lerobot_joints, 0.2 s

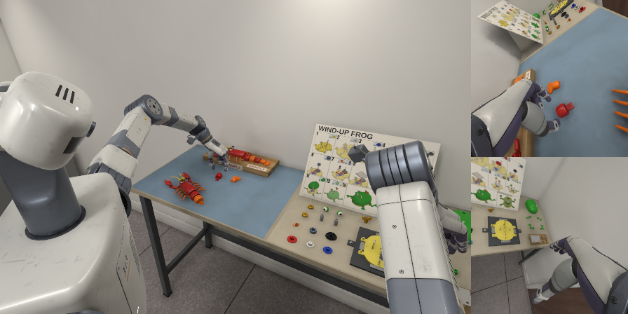R joints 93 31 -66 91 -118 94 -128, 633 -129 289, 0 0 -100, 100 0 0, 96, tips 15 -12 123, 21 106 124, 4 106 125, -13 107 122, -28 104 102. L joints -48 112 -9 54 8 58 79, 448 677 45, 0 0 -100, -83 55 0, 27, tips 15 -18 124, 15 -76 126, 6 -43 74, -10 -41 66, -21 -39 59. Torso joints 602. Base. Camera 228 -386 685, 24 85 -48, 96 -29 -3
{"right_j1.pos": 93.1, "right_j2.pos": 31.3, "right_j3.pos": -66.4, "right_j4.pos": 90.6, "right_j5.pos": -118.5, "right_j6.pos": 94.2, "right_j7.pos": -127.8, "right_grip.pos": 100, "right_thumb_x.pos": 14.9, "right_thumb_y.pos": -12.0, "right_thumb_z.pos": 123.1, "right_index_x.pos": 21.1, "right_index_y.pos": 105.6, "right_index_z.pos": 124.2, "right_middle_x.pos": 3.9, "right_middle_y.pos": 106.3, "right_middle_z.pos": 125.3, "right_ring_x.pos": -12.5, "right_ring_y.pos": 106.7, "right_ring_z.pos": 121.6, "right_little_x.pos": -28.1, "right_little_y.pos": 104.4, "right_little_z.pos": 102.2, "left_j1.pos": -47.9, "left_j2.pos": 112.2, "left_j3.pos": -9.1, "left_j4.pos": 53.5, "left_j5.pos": 7.9, "left_j6.pos": 58.5, "left_j7.pos": 78.7, "left_grip.pos": 28, "left_thumb_x.pos": 14.8, "left_thumb_y.pos": -17.7, "left_thumb_z.pos": 124.2, "left_index_x.pos": 15.1, "left_index_y.pos": -76.2, "left_index_z.pos": 125.7, "left_middle_x.pos": 6.3, "left_middle_y.pos": -43.4, "left_middle_z.pos": 74.4, "left_ring_x.pos": -10.2, "left_ring_y.pos": -40.6, "left_ring_z.pos": 65.7, "left_little_x.pos": -21.4, "left_little_y.pos": -39.1, "left_little_z.pos": 59.5, "t1.pos": 601.8, "forward.pos": 0.0, "left.pos": 0.0, "turn_left.pos": 0.0}

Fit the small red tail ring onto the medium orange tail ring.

{"right_j1.pos": 93.1, "right_j2.pos": 31.3, "right_j3.pos": -66.4, "right_j4.pos": 90.6, "right_j5.pos": -118.5, "right_j6.pos": 94.2, "right_j7.pos": -127.8, "right_grip.pos": 100, "right_thumb_x.pos": 14.9, "right_thumb_y.pos": -12.0, "right_thumb_z.pos": 123.1, "right_index_x.pos": 21.1, "right_index_y.pos": 105.6, "right_index_z.pos": 124.3, "right_middle_x.pos": 3.9, "right_middle_y.pos": 106.3, "right_middle_z.pos": 125.3, "right_ring_x.pos": -12.6, "right_ring_y.pos": 106.7, "right_ring_z.pos": 121.6, "right_little_x.pos": -28.2, "right_little_y.pos": 104.3, "right_little_z.pos": 102.2, "left_j1.pos": -47.3, "left_j2.pos": 111.6, "left_j3.pos": -9.6, "left_j4.pos": 55.3, "left_j5.pos": 7.7, "left_j6.pos": 56.8, "left_j7.pos": 78.1, "left_grip.pos": 28, "left_thumb_x.pos": 14.9, "left_thumb_y.pos": -18.0, "left_thumb_z.pos": 124.2, "left_index_x.pos": 15.1, "left_index_y.pos": -76.3, "left_index_z.pos": 125.7, "left_middle_x.pos": 6.3, "left_middle_y.pos": -43.3, "left_middle_z.pos": 74.4, "left_ring_x.pos": -10.2, "left_ring_y.pos": -40.7, "left_ring_z.pos": 65.6, "left_little_x.pos": -20.8, "left_little_y.pos": -39.0, "left_little_z.pos": 59.7, "t1.pos": 601.8, "forward.pos": 0.0, "left.pos": 0.0, "turn_left.pos": 0.0}
